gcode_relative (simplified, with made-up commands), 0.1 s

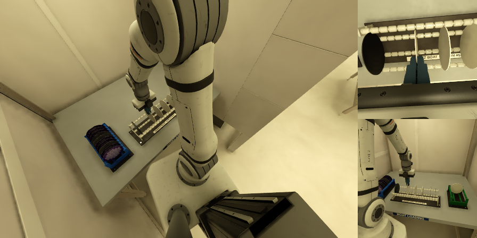R 422 83 138, -1 0 -100, 34 -94 -1, 0. Camera -14 118 682, 48 -25 -84, -46 -89 0

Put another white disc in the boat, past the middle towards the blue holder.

G91 G1 X-0.1 Y0.0 Z-2.0 A0.0 B0.0 C0.0 S0.0
